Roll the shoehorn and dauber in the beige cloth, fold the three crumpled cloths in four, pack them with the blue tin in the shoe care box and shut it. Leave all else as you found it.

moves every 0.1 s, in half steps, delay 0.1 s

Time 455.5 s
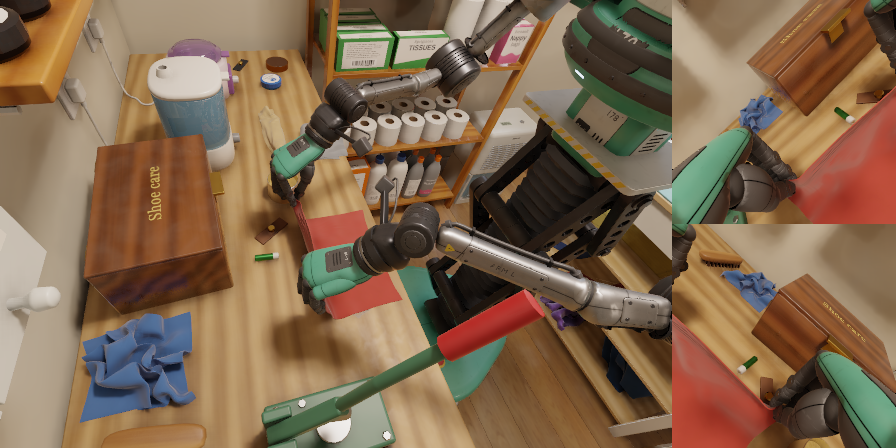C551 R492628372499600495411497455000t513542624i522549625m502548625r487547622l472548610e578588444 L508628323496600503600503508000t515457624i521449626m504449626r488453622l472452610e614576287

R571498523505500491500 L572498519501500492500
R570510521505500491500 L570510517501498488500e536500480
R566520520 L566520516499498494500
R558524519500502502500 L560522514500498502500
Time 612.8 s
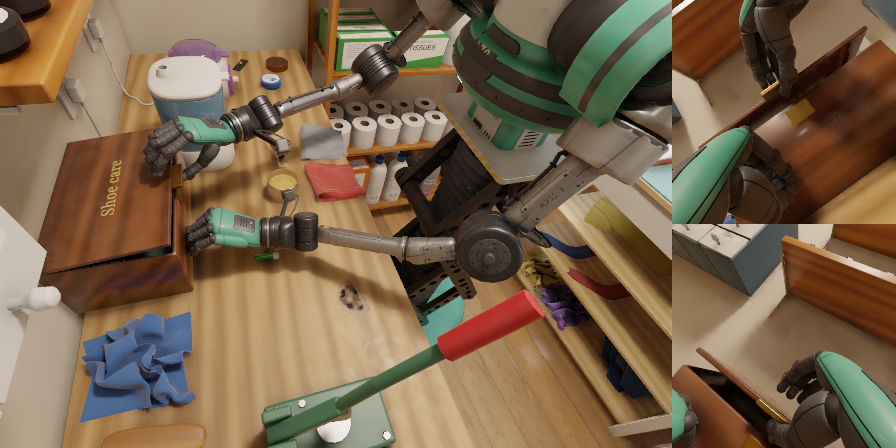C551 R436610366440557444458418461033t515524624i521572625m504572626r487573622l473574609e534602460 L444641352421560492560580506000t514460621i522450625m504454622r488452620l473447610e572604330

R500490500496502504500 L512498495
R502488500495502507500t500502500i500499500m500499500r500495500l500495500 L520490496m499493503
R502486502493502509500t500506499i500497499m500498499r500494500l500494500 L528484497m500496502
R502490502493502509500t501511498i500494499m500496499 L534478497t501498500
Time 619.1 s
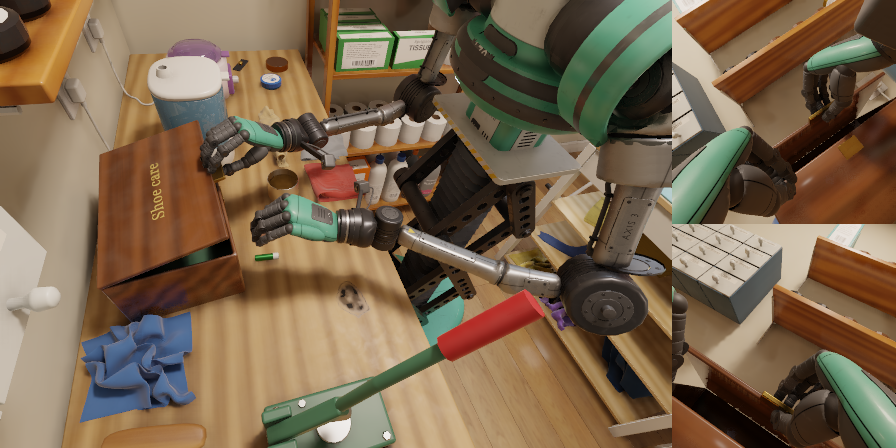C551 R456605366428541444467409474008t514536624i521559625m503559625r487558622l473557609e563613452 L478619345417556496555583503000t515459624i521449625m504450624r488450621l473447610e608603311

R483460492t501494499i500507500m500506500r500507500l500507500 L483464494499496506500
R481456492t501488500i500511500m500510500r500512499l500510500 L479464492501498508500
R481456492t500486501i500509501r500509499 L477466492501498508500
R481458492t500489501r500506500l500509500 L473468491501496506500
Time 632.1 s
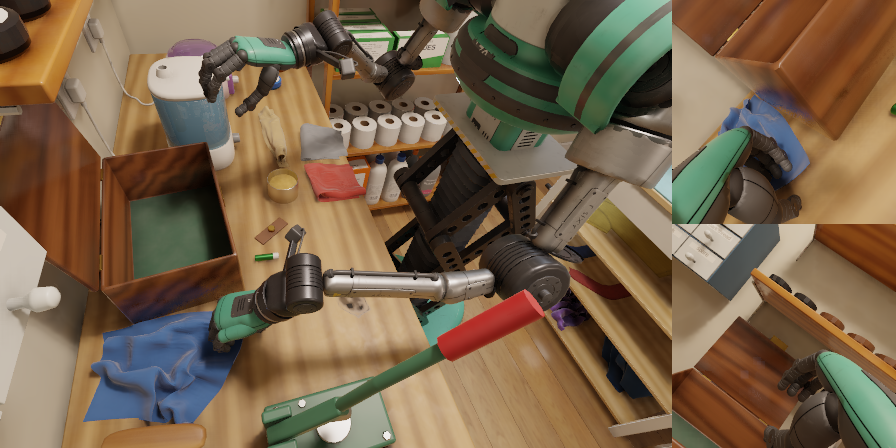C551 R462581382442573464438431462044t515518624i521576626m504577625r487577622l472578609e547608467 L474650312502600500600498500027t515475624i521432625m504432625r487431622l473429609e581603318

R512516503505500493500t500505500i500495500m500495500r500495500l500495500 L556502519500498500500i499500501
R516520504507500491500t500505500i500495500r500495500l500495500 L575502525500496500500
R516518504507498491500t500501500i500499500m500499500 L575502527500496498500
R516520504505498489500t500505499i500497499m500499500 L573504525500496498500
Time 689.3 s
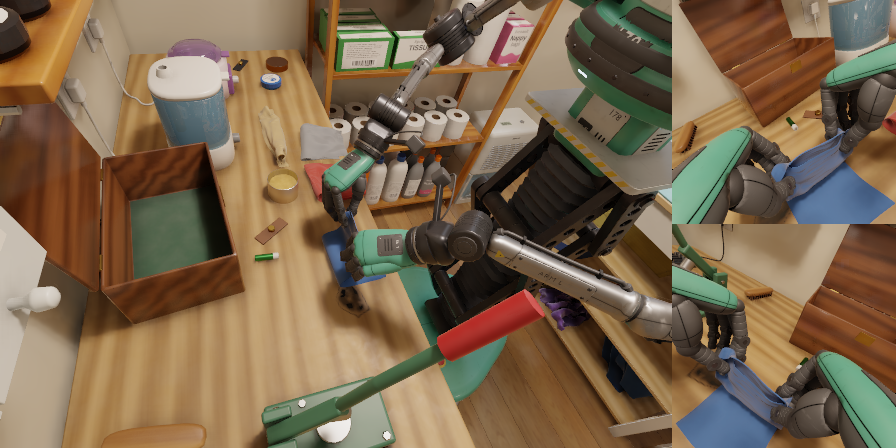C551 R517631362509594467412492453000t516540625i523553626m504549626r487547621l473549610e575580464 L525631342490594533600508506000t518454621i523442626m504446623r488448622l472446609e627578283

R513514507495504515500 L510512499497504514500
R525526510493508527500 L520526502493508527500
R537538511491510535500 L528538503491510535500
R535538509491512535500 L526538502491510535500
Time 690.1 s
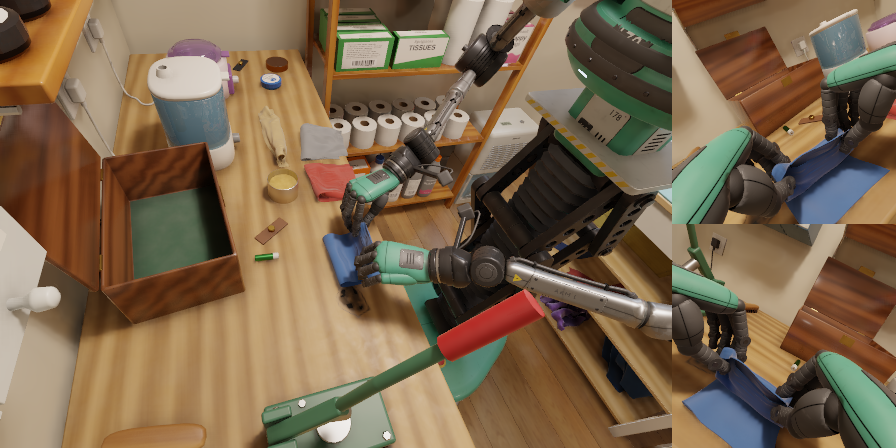C551 R525642364474588460417458463000t516540625i522552626m504549626r487547621l473549610e603592462 L531643343461588528591542494000t518454621i523442626m504446623r488448622l472446609e644586291

R511516505499502510500 L508516499
R504508504
hold
L498500498
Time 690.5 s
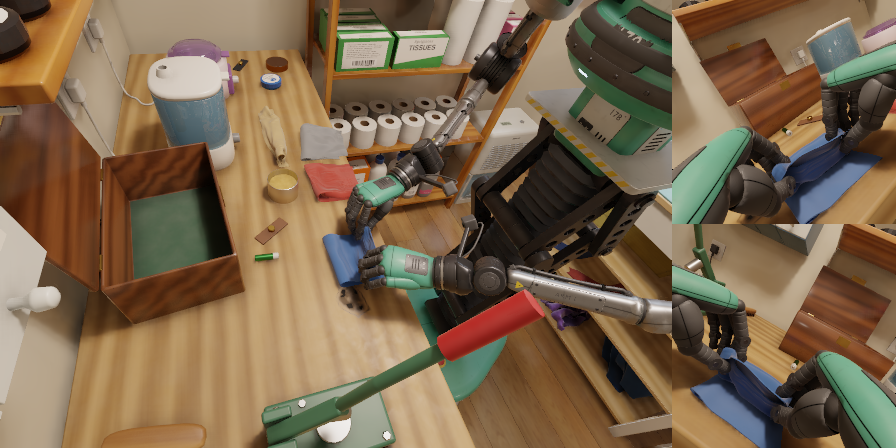C551 R527644364469586460419454464000t516540625i522552626m504549626r487547621l473549610e608593460 L532645343458586528589546494000t518454621i523442626m504446623r488448622l472446609e647588295

hold
R498500502500502498500t502527488i497482493m501493496r500501501l500501500 L500500498500500498500t500484492i498515494m500502499r500499500l500499500
R500500502501502492500t501514494i498492497m500500498r500506501l499505500 L500498498501500492500t499495498i498508497m500499501r500496500l500496500
R500500502503500488500t500499498i499504499m500509499r500511501l499509500 L500498498503500488500t498508502i498501499m500495502r500493500l500493500
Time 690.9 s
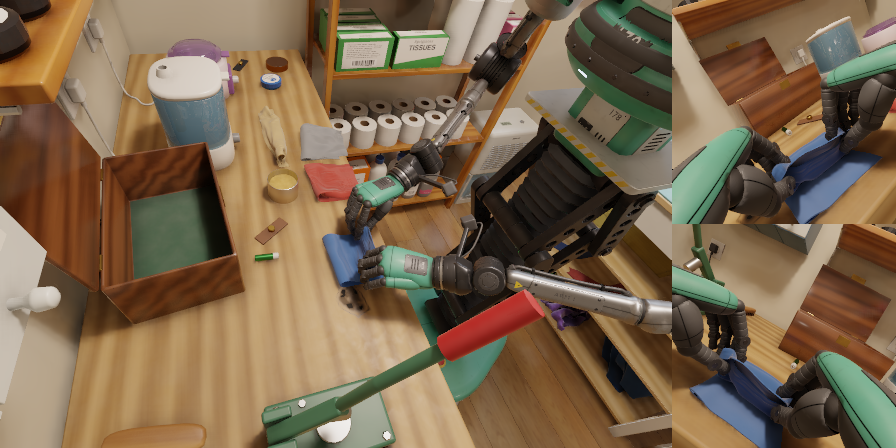C551 R527644364471587460417456465000t515540625i520553627m504549626r487549622l473551610e607593460 L532645343459587528590544494000t518454621i522442626m504445623r488447622l472444609e646587294

R500500504503500486500t500493500i501507499m500512500r501508499l500511500 L502498498503500486500t497513503i499498500m500494502r500492500l500493500
R500500504502500484500t499498500i500501498m500505500r500504500l500504500 L502500498502500484500t497516503i499496500m500493501r500493500l500493500
R504500502502500482500t499493501i500505499m500506500r500506500l500506500 L504498500502500484500t499516501i500490500m500491500r500490500l500491500
R504500504504500484500t500490500i500509500m500509500r500509500l500510500 L506500499504500482500t500509500i500493500
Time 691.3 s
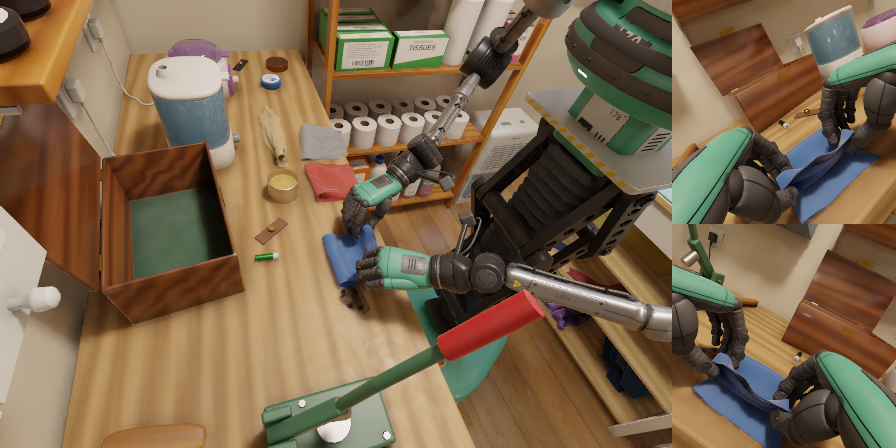C551 R527645365481590462413466464007t515536624i521557625m504558625r487558622l472560610e601591464 L533645343469590529594534494018t515470624i521437625m504437625r488437622l472435609e642584288

R506500503504500484500t500490500r500509500l499510500 L508500499504500482500r500495500
R508500503502498484500t500497500i500503501m500502500r500503500l500503500 L506500499502500484500t500501500i500498500m500498500r500498500l500497500
R506500503502498484500t500496500i500504500m500504500r500506500l501504500 L508500499503500486500t500506500i500493500m500493500r500494500l500493500e478480478
R506502503503500486500t500492500i500508500m500508500r500510500l501508500 L508502501503500488500t500507500i500493500r500493500l500493500
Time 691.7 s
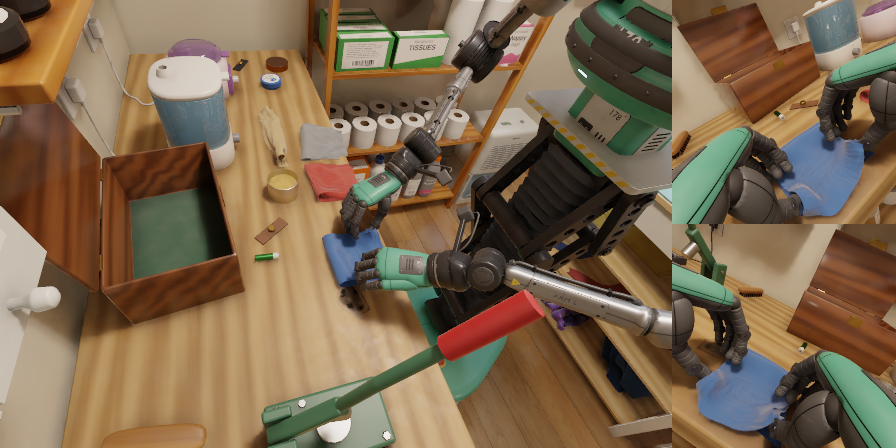C551 R529645366491593464410477462023t515528624i521566626m504566625r487566622l472568610e596589466 L535645343479593531597523495029t515475624i521431625m504431625r488431622l472428609e637580283

R506500503503500488500i500509500r500509500 L508500499501500488500
R513500505501500488500t500498500i500502500m500501500r500501500l500502499 L514500501501502488500i500497500m500497500l500497500
R521502508501500490500t500496500i500504500m500504500r500503500l500504499 L524500500501500488500t500503500i500497500m500497500r500497500l500497500
R529502509501500492500t500496500i500504500r500504500 L530502499501500492500t500503500i500497500m500497500r500497500l500497500
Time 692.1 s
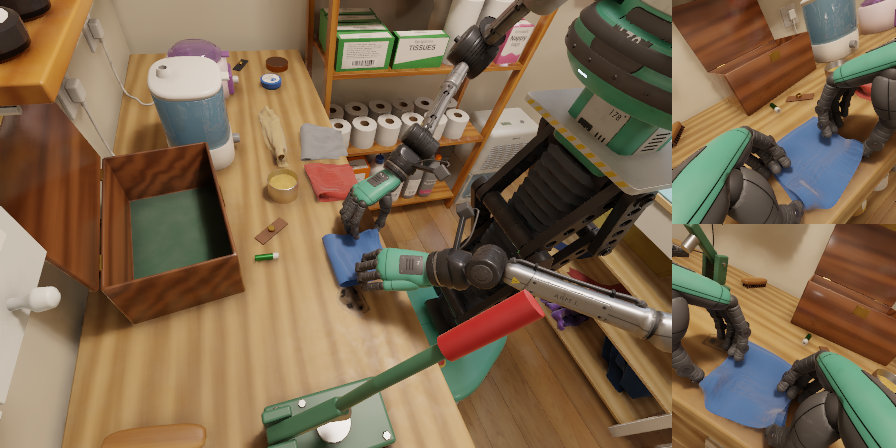C551 R532645367499594465409485462036t515521624i521573625m504572625r487573622l473575609e594588467 L538646342487594532599515495041t515481624i521425625m504425625r488425622l472422609e636577280

R533500513t500495500m500505500l500505500 L534500501502500496500
R525484514 L528486497
R513464509502500498500e492486521 L516464496502500496500
R495450507504496498500t500497500i500502500m500502500r500503500l500502500 L501452494498502496500t500502500i500498500m500498500r500498500l500498500
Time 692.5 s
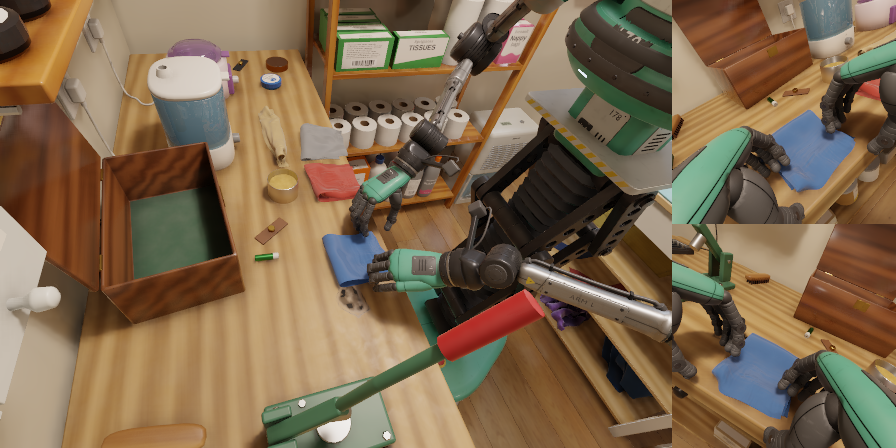C551 R537642369501594466408487462045t515517624i521577625m504577625r487577622l473580609e596586471 L544643342489594533599513495045t515483624i521423625m504423625r488422622l472420609e639575278

R483454510510486499500 L489452489489506495500
R475458514516478502500t500498500i500502500r500502500 L487458487484510496500t500502500i500498500m500498500
R473458517518476504500 L487458487482512498500
R473458517518476504500 L487458487482512498500
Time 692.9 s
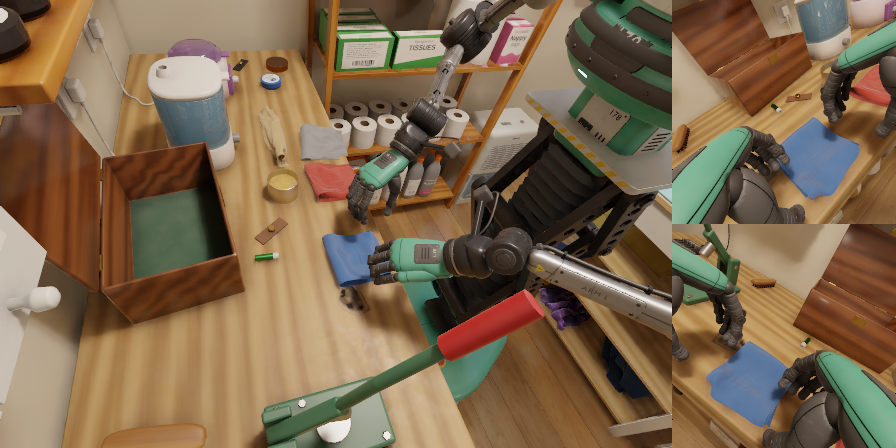C551 R533633372503597475414490451050t515514624i521579625m504579625r487580622l473582609e586580475 L541634339493597525599510489049t515485624i521421625m504421625r488421622l472419609e635570274

R475458514518476504500 L489460487482510498500
R481468512515480505500 L491468491486508497500
R489482507 L495482494492504499500
R498496502
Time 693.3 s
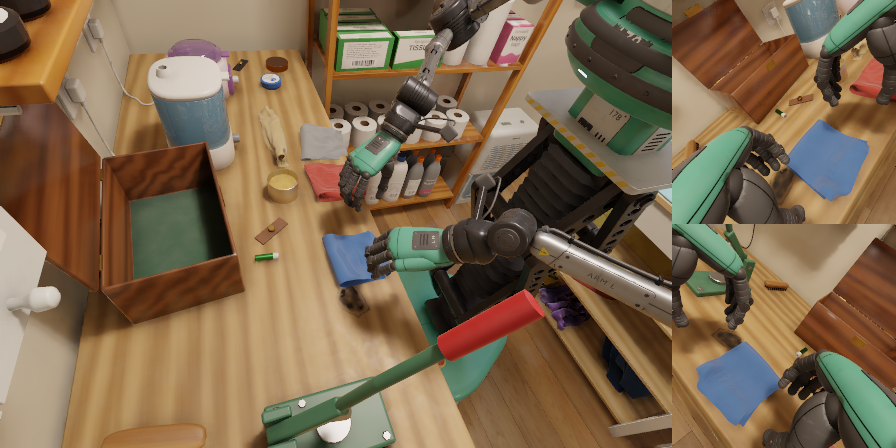C551 R529627375503599485421493439050t515514624i521579625m504579625r487580622l473582609e579575476 L540628337496599515598507483049t515485624i521421625m504421625r488421622l472419609e632567272

R500498500500500500500
hold
R499502494502500500500t500503500i500497500m500497500r500497500l500497500 L502500496t500503500i500497500m500497500r500497500l500497500
R491520465506506501500t500506500m500498500 L512498475500504502500
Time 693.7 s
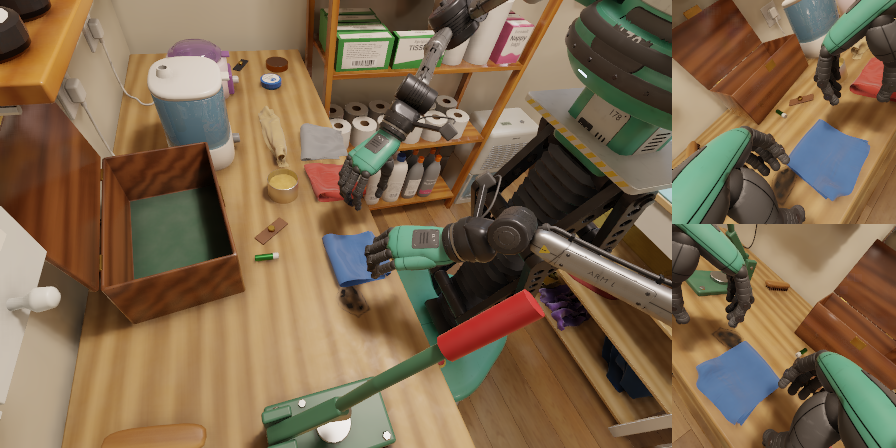C551 R529627374503599485421493439049t515515624i521579625m504579625r487579622l473581609e579575476 L540628337495599515598507483051t515486624i521420625m504420625r488420622l472418609e632567272

R482538433510512501500t500503500i500498500m500498500r500498500 L523496452500506502500r500497500
R476548414512516503500t500506499i500497499m500498499r500499500 L530496435500506502500
R476548414514516503500t500499500i500499500m500499500 L532496433502506502500
R479552426514518503500 L532496435502508504500
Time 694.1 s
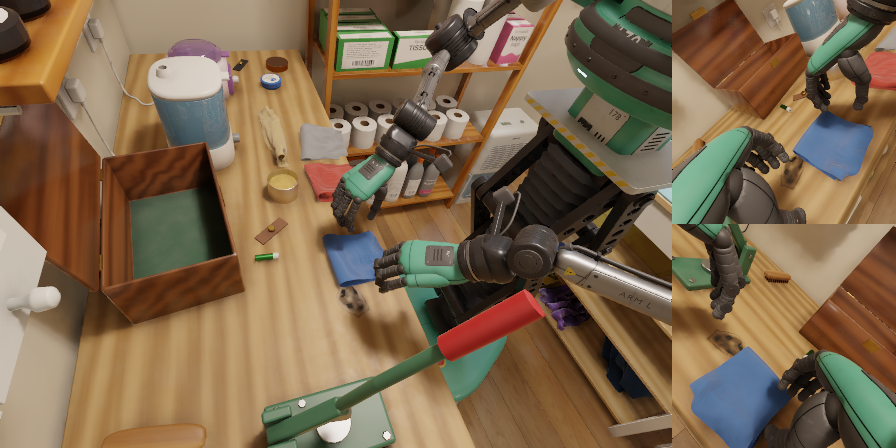C551 R525636360501600493416497446040t515520624i521575625m504576625r487577622l473579609e577584457 L545627326494599515597509479055t515488624i521418625m504418625r487417622l472416609e639559266

R482556441510518503500i500501500e495520408 L530496441
R489556467506512503500i500501500e500512442 L520498462500504502500
R495548488 L509498485
R498530500
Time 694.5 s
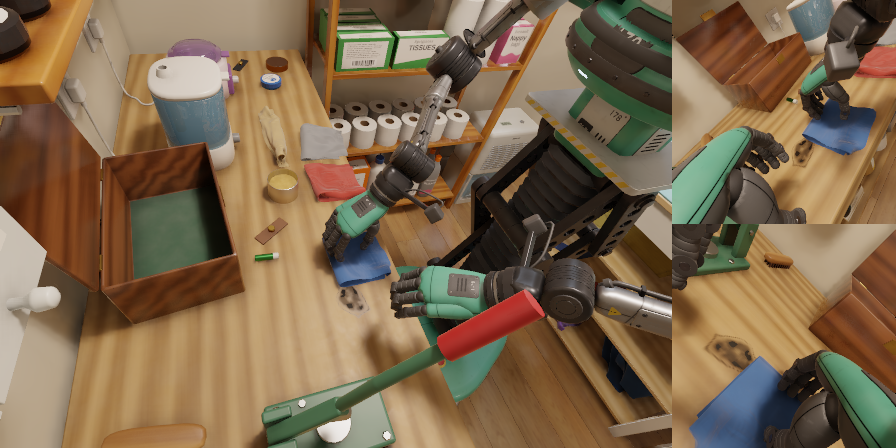C551 R522647352500600498412499453043t515518624i521576625m504576625r487577622l473579609e576587443 L549627317493598516596511476055t515488624i521418625m504418625r487417622l472416609e644552262

hold
hold
Rm500501500
hold
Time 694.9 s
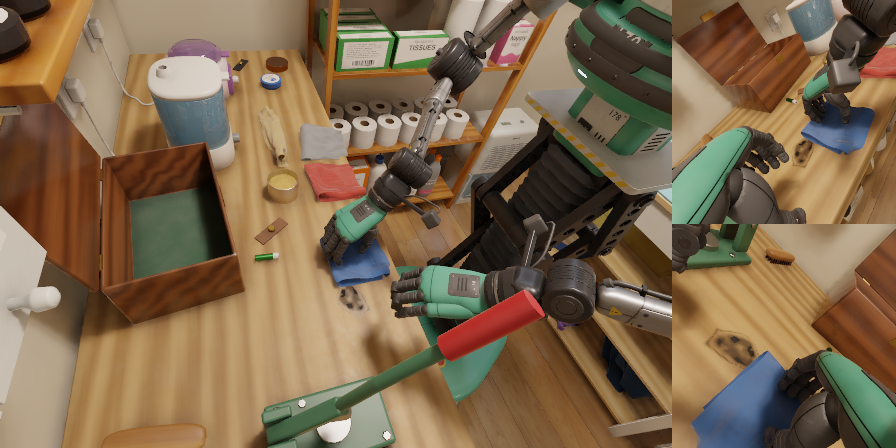C551 R522648352500600498412499453044t515517624i521576625m504576625r487577622l473579609e577587443 L549626317493598516596511476055t515488624i521418625m504418625r487417622l472416609e644552262

hold
hold
R513502505
R527502507m501500500
R539502510500496500500
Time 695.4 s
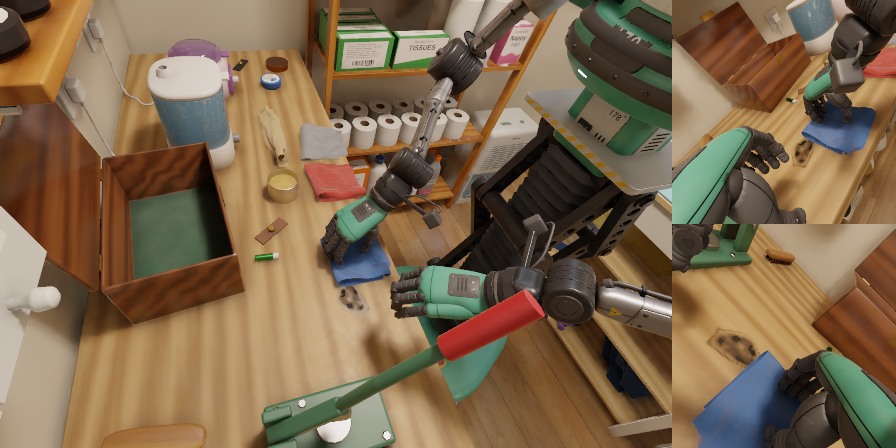C551 R524648353500600498412499453043t515518624i521576625m504577625r487577622l473579609e578588444 L549627317493598516596511476055t515488624i521418625m504418625r487417622l472416609e644552262

R546502514
R550502515500494500500t500498500
R548502514500494500500m499500500
R531502509500494500500
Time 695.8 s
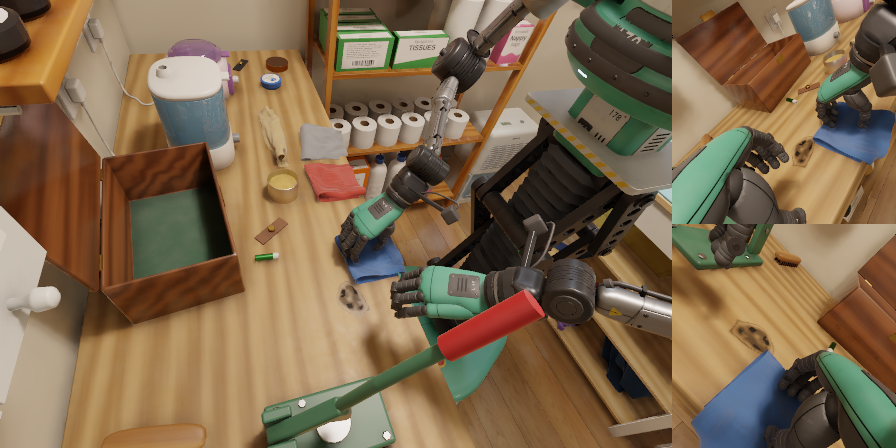C551 R533648356499600498414498450043t515518624i521576625m504576625r487577622l473579609e582589450 L549626318493598516596511476055t515488624i521418625m504418625r487417622l472416609e644552262

R515500505t501498500
R502488502498500502500
R500474504496500504500t501495500i500503500m500503500r500503500l500503500 L501502506t500503500i500498500m500498500r500498500l500498500
R506452522487496511500t500493500i500505500m500505500r500505500l500504500 L503514536499494508500t500505500i500496500m500496500r500496500l501499500
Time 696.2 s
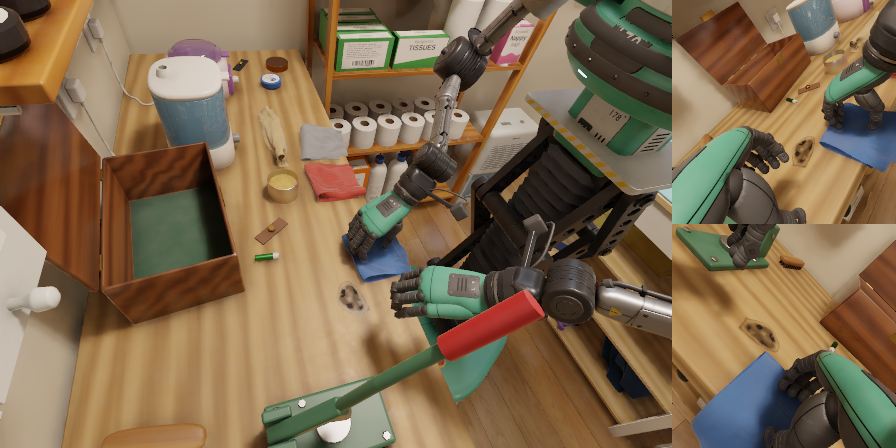C551 R535646356498600497414497449046t516516624i521577625m504577625r487577622l473579609e583589452 L549627318493598516596511476056t515489624i521418625m504418625r487417622l472415609e644552262

R512440543480492518500t500497500i500503500m500503500r500503500l500503500e516478585 L507526572498488518500
R521452556476490522500t499494500i500506500m500506500r500506500l500506500e525474598 L509532596498484524500l501499500
R525474556478488522500i500506500m500506500r500506500l500506500 L507532598498484526500
R527492554480488520500l500505500 L507534596500484526500e532600579
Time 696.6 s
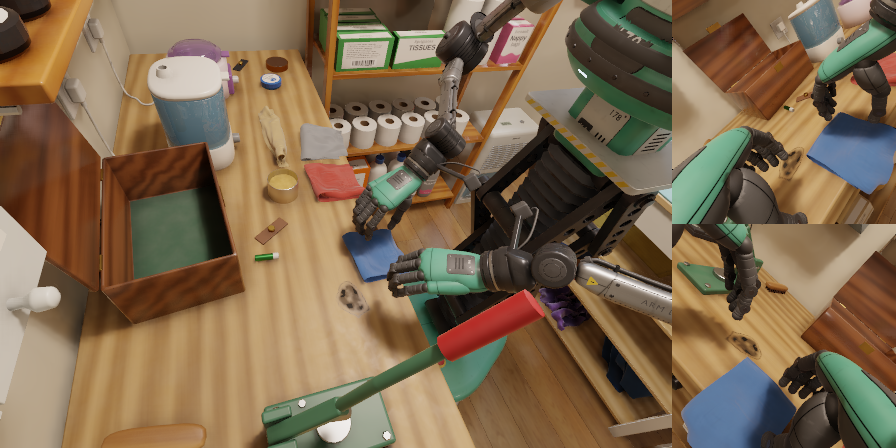C551 R538637365485597482419478446060t515509624i521584625m504584625r487584622l473587609e587584469 L550632334478597514596524484063t514493624i521414625m504414625r487413622l473413609e648568272

R525496550482488518500t500498500 L506532586500484524500l500498500e534588587
R517498531487492511500 L503520556500488516500
L500508524
R500500500
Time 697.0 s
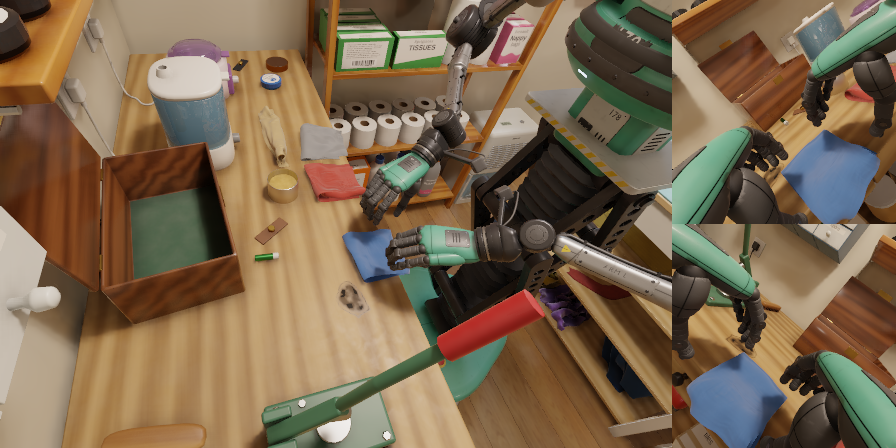C551 R541636371478594472425466444064t515508624i521586625m504586625r487587622l473589609e593581478 L550636346466593512594535492064t515493624i521414625m504414625r487413622l473411609e653580284

hold
hold
R512514501495500509500t500496500i500504500m500504500r500504500l500503499 L511512509501502508500t500504500i500496500m500496500r500496500l500496499
R526526500489500515500 L522526518502500518500
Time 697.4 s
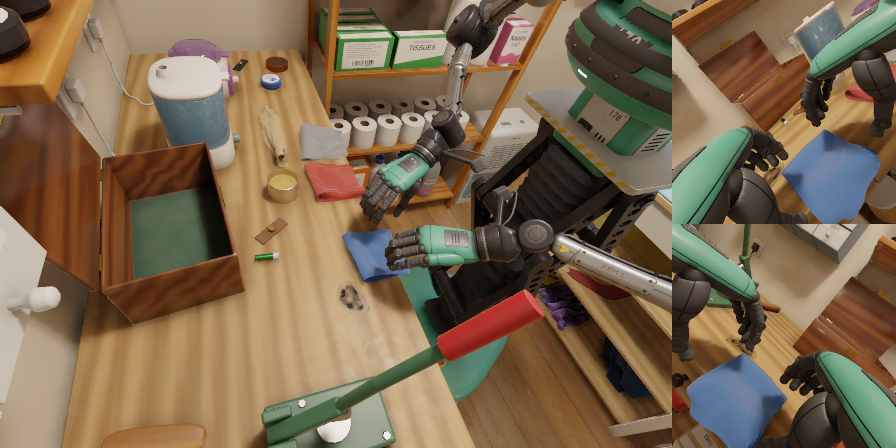C551 R541637371476593472425464444065t515507624i521587625m503587625r487587622l473589609e595581478 L550637346465593512593536492065t514494624i521413625m504413625r487413622l473410609e654581285

R538536500486500517500 L528536523502500522500
R536534499486500519500t500498500r500502500 L526534524502500524500i500498500m500498500
R524532498486500519500t500493500i500506500m501506500r500507500l500505498 L514528517502500526500t501506500i500493500m500493500r500494500l499494498
R512534497486500519500r500506500 L511538509500500522500r500494500e557526593
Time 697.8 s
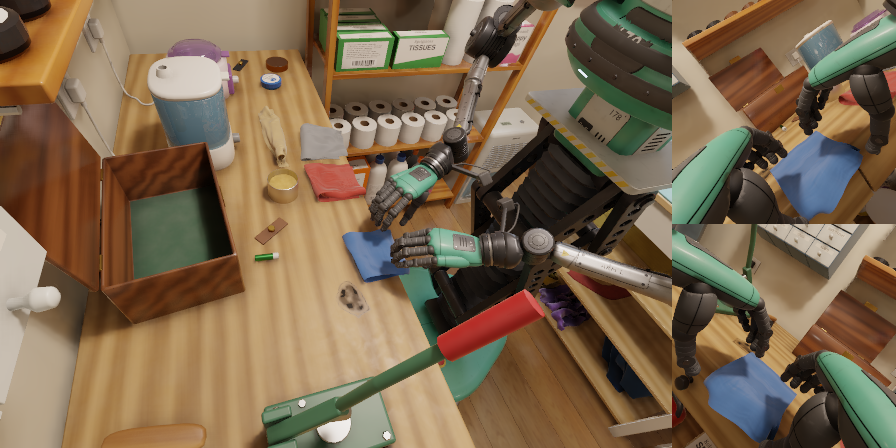C551 R547643371465586463431450448074t515502624i521591625m504591625r487592622l473593608e611586476 L554643351450586514586551493074t515498624i521408626m504408625r487408622l473408608e667586299

R504534498486500519500e557518466 L508542503498498518500e507512529
R499538494488500519500t500499500m500502500l500502499 L498540502500500522500e457502470
R483534488486500521500 L476530496503500530500e425504455
R466528481484498520500 L461526494505502528500e428510479
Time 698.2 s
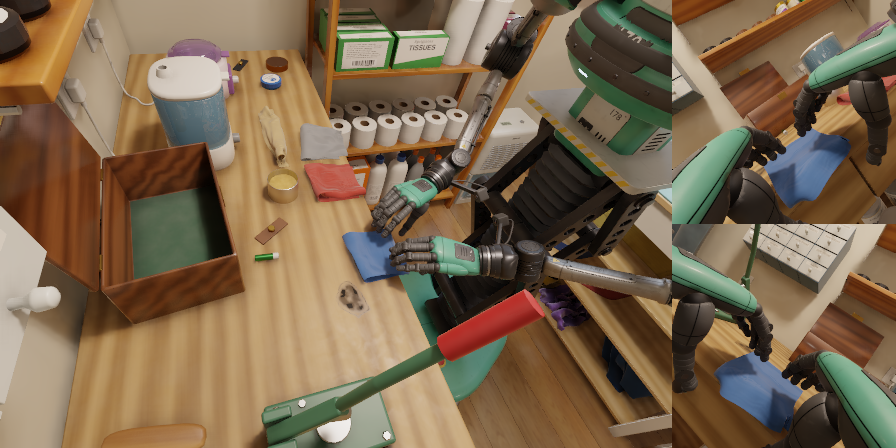C551 R547651370454577456438436454083t515497624i521595625m504596625r487596622l473597606e615589470 L554651351438577514577564493083t515502624i521404625m504404625r487404622l472404607e662588299

R458516480487498515500 L453516496504502520500
R462506482493500509500l500499501 L456506498501502512500
R472500483 L466500499500500504500
R483496490t500502500i500499500r500498500l500498501 L480496500t500497500i500501500m500501500r500502500l500501500
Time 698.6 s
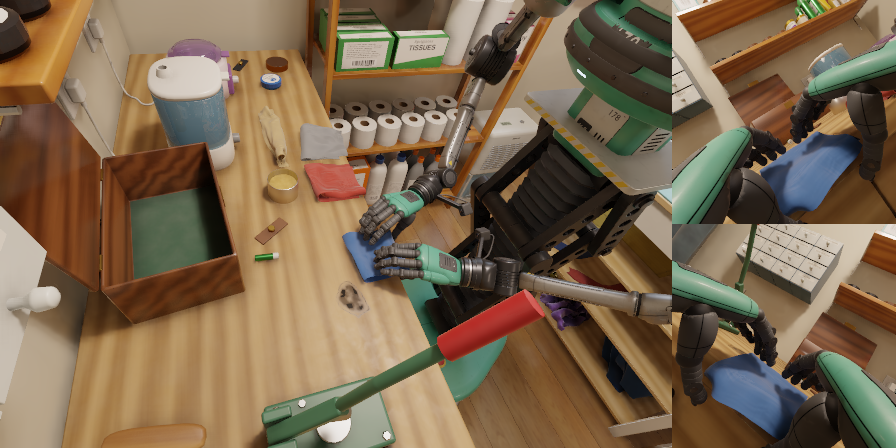C551 R539653366449571451443429458083t515498624i521595625m504596625r487596622l473597606e606591465 L545653350430570515570571493083t515502624i521404625m504404625r487404622l472404607e652590299

R493494495t500509501i500496501m500498500r500494500l500495502 L494494501t500491501i500503500m500502500r500506500l500504501
R500494502502500498500t500505500i500495500m500495500r500496500l500498501 L502494500500500498500t500495500i500505500m500505500r500504500l500502501
R502494504t500501500i499500500m500499500r500496500l500498501 L504494500500500496500t500495500i500502500m500502500r500504500l500501500
R504494504502500498500t500506500i500497500m500498500r500497500l500497501 L504494500t500489500i500506500m500504500r500503500l499500500
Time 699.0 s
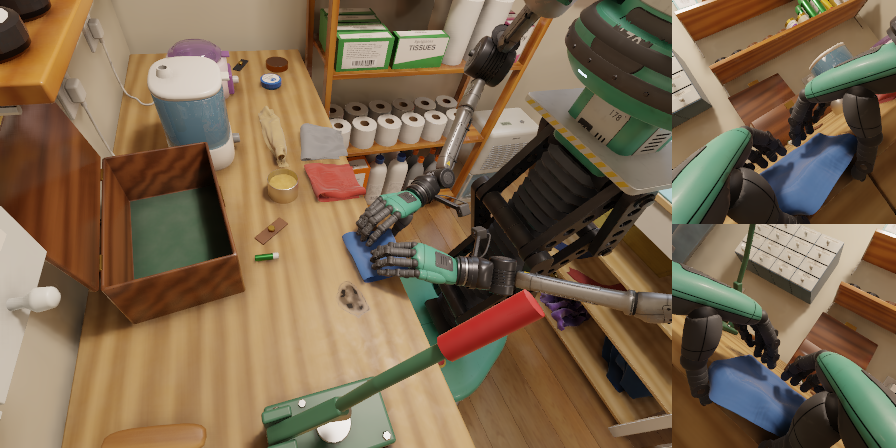C551 R538652365449571452443430457074t515503625i521591626m504593625r487592622l473594608e606591465 L544652350432571515571570494073t515496624i521408625m504407625r487409622l473409608e653590300

R504494502502500498500t500501500i500499500m500498500r500498500l500499500 L504494500500500498500t500499500i500504500m500504500
R504494502502500498500t500504500i500496500m500495500r500496500l500497501 L504492500500500498500t500498500i500505500m500505500r500504500l500503501
R502494502502500498500t500502500i500497500m500495500l500497501 L504492500i500503500m500505500
R504494504t500503500i500497500m500495500r500495500l500494501 L506494499500500496500t500497500i500505500m500505500r500505500l500505500
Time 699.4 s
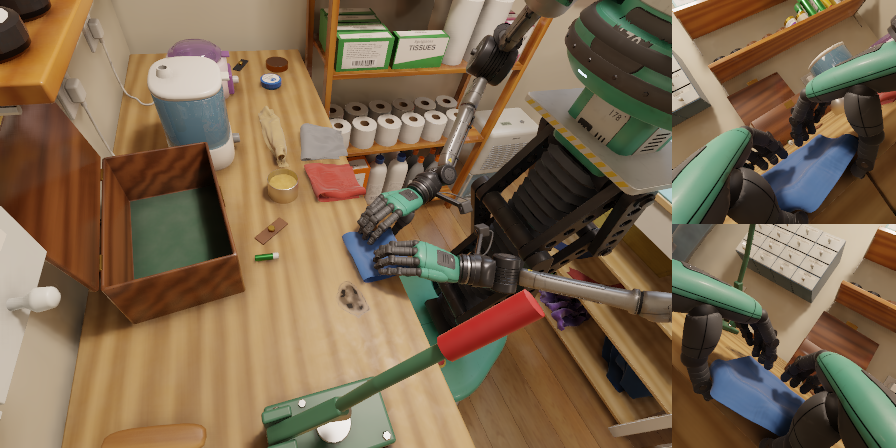C551 R539651366450573452442432456067t515507625i521589626m504589625r487587622l473590609e608591466 L545651350433572515572569493064t515492624i521413625m504412625r487413622l473411609e655590299

R504492504502500498500t500503500i500497500m500495500r500496500 L504494500m500505500r500504500
R504492502t500503500i500497500m500495500r500495500l500495500 L504494500t500496500i500505500m500505500r500505500l500504500
R502494502502500498500t500503500i500497500m500495500r500496500 L504494500500500498500t500496500i500504500m500505500r500504500l500503500
R502494502502500498500t500503500i500492500m500495500r500495500l500496500 L506494499500500496500t500493500i500504500m500501500r500505500l500505500
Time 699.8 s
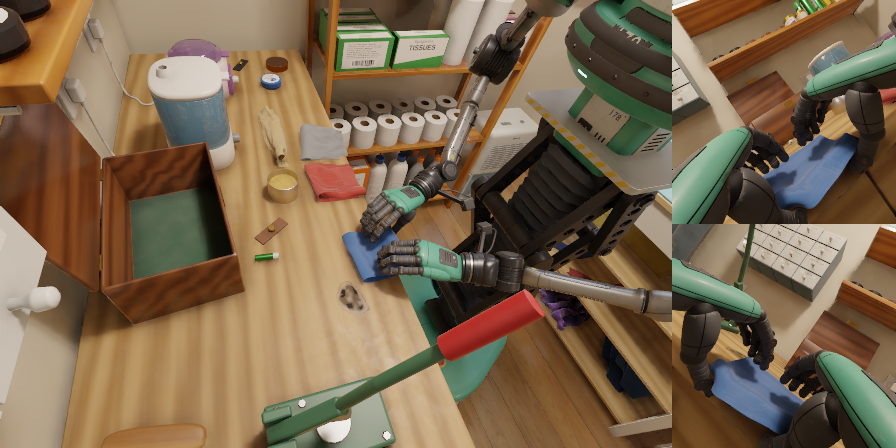C551 R540649366451574453441433455059t515510625i521585626m504583625r487582622l473583609e609591467 L546650350434574515574567493054t515488624i521419625m504419625r488418622l473417609e656589299

R504494502502500496500t500503500i500496500m500495500r500496500l500496500 L504494500500500496500t500499500i500502500m500501500r500502500l500502500
R504494502502500496500t500508500i500496500m500495500r500495500l500496500 L504494500500500496500t500496500i500505500m500505500r500505500l500505500
R504494504502500496500t500504500i500495500m500495500r500496500l500496500 L504494500500500496500t500496500i500505500m500505500
R502494504502500498500t500508500m500495500r500495500l500496500 L504494500500500496500i500505500m500505500r500505500l500505500
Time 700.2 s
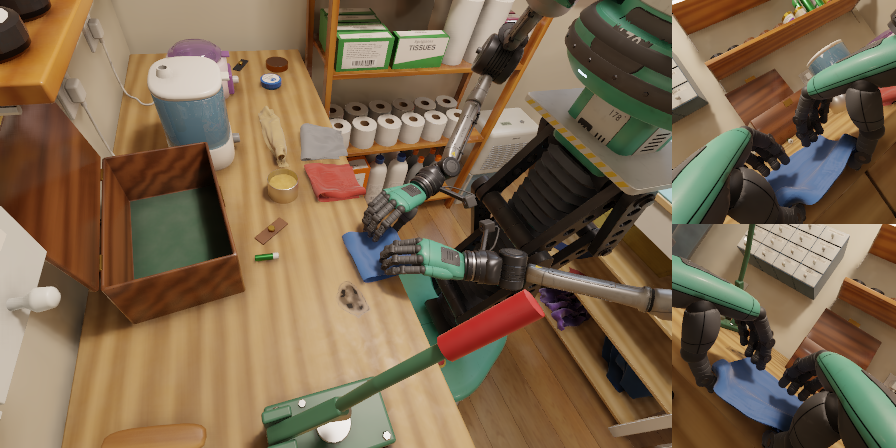C551 R541648367453576454439435455047t515516625i521579626m504577625r487576622l473578609e612590468 L547649350436575515575565493045t515483625i521424625m504423625r488423622l473422609e658589299

R502494504504500498500t500504500i500494500m500495500r500495500l500496500e520500498 L504494500500500496500t500496500i500505500m500505500r500505500l500504500
R502494502504500496500t500504500i500494500m500495500r500495500l500496500e524502496 L504494500500500496500t499496500i500505500r500505500l500505500
R504494502t500505500i500494500m500495500r500495500l500496500e522502496 L506494501499500494500t499496500i500505500m500504500r500505500l500505500
R504496504504500496500t500505500i500493500m500495500r500495500l500496500e518502498 L506496499499500494500t500496500i500505500m500504500r500505500l500505500
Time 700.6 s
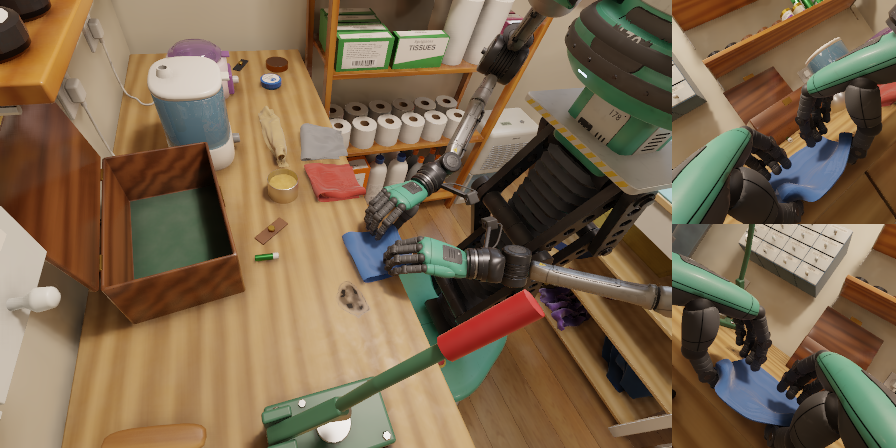C551 R541647367455578455438437453035t515521625i521571626m504571625r487570622l473573609e616591467 L548648350439578515578563493034t515478625i521430625m504428625r488429622l473428609e661589300

R504496504504500496500t500505500i500493500m500495500r500495500l500496500e522500496 L504494500500500496500t500495500i500505500m500504500r500505500l500505500e517502514
R504496502503500494500t500506500i500493500m500495500r500494500l500495500e524500494 L506498499499500494500t500491500i500505500m500509500r500505500l500505500e517502514
R504498504503500494500t500506500i500494500m500495500r500494500l500495500 L506496499499500492500t500495500i500506500m500504500r500505500l500505500
R504498504506500495500t500506500i500493500m500495500r500494500l500495500 L506498499499500492500t500495500i500506500m500505500r500505500l500505500
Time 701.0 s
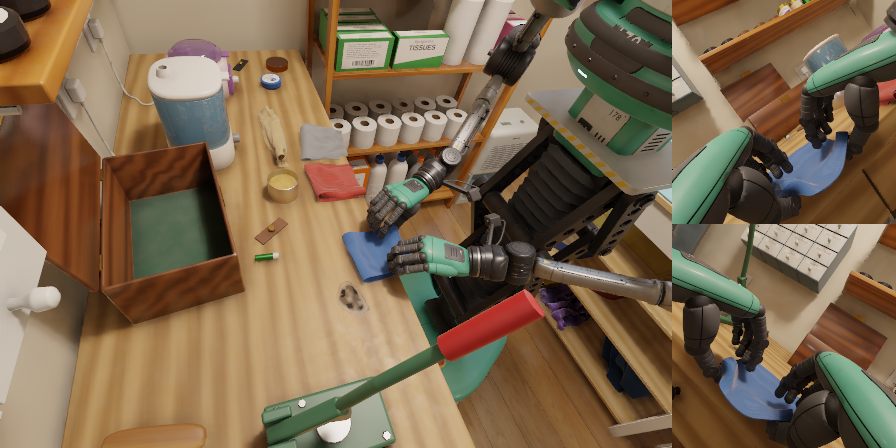C551 R542647368458580457435441452021t515528625i521563626m504564625r487563622l473568609e620591466 L549647350442580514580559493020t515471625i521436626m504435625r488436622l472434609e664589303

R506498503506500495500t500506500i500493500m500495500r500494500l500495500 L506498499499500492500t500495500i500506500m500505500r500505500l500505500
R504498504504500496500t500506500i500493500m499495500r500494500l500495500e502498504 L506498499t500495500i500506500r500505500l500505500
Rt500506500i500493500m499495500r500494500l500495500 Lt500495500i500506500m500505500r500505500l500505500
Rt500506500i500493499m500495500r500494500l500495500 L502500500t500495500i500506500m500505500r500505500l500505500
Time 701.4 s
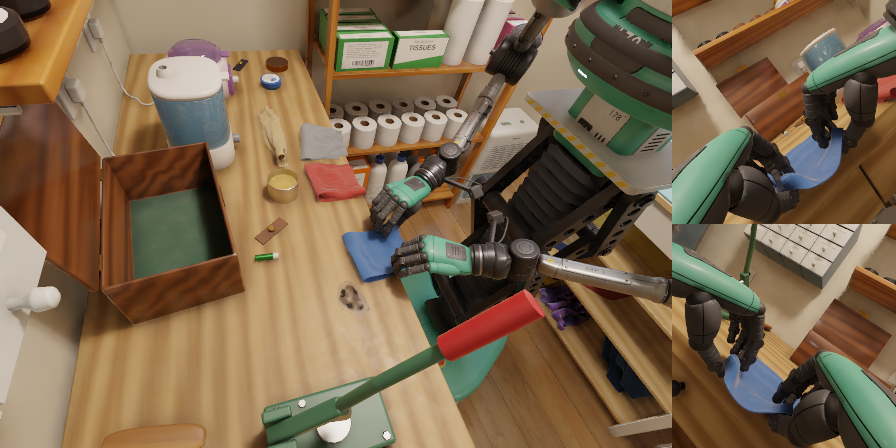C551 R543647369461582459434444450007t515535625i521555626m504558626r487556622l473561609e620590467 L550647350445582514582556492009t515466625i521443626m504441625r488442622l472440609e665589303

Rt500506500i500492498m500494500r500494500l500495500 Lt500495500i500506500m500505500r500506500l500505500
Rt500508499i500493498m500494500r500494500l500495500 Lt500494500i500507499m500505500r500506500l500505500
Rt500505499m500493499r500495499l500495500 Lt500493499i500508498m500505500r500506500l500506500
Ri499497499m500492499l500495500 Lt500491499m500505500r500506500l500506500
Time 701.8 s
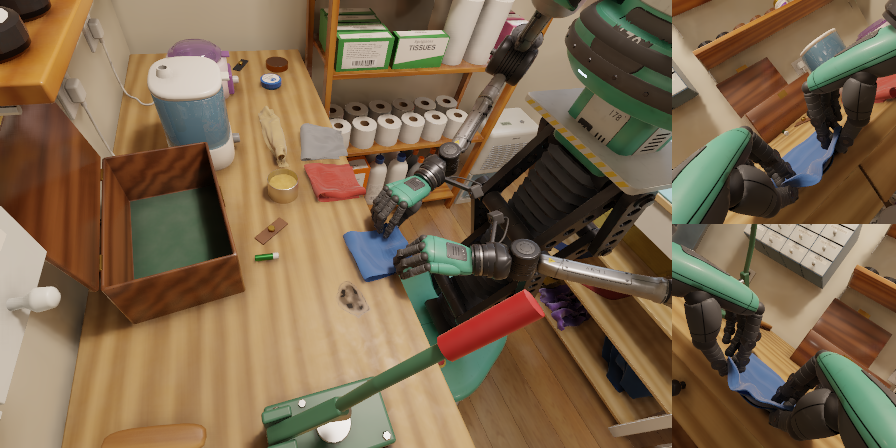C551 R543647369461582459434444450004t515535626i522553626m503554627r487549622l473555609e620590467 L550647350445582514582556492002t515464626i522448626m504446626r487449622l472447609e665589303

Rt500514496i499493497m501495497l500494500 Lt500495499i499504499m500506500
Rt502526491i498487495m501494496r500499500 Lm500507499
Rt503536485i498482492m501491494 Lt501485495i498509497m500504497
Rt504537484i498482492 Lt502473490i498514494m500506496
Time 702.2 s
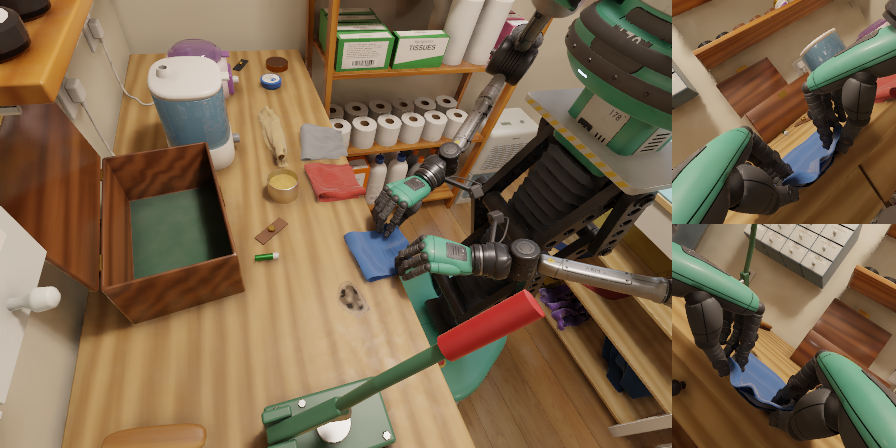C551 R543647369461582459434444450002t515535626i521551626m504554627r487547621l473550610e620590467 L550647350445582514582556492001t515465626i521448626m504449627r487453622l472451609e665589303

Lt504464484i498520491m501508494
R500500500 Lm501509495
hold
hold
R496488502502502498500 L498488496500500498500
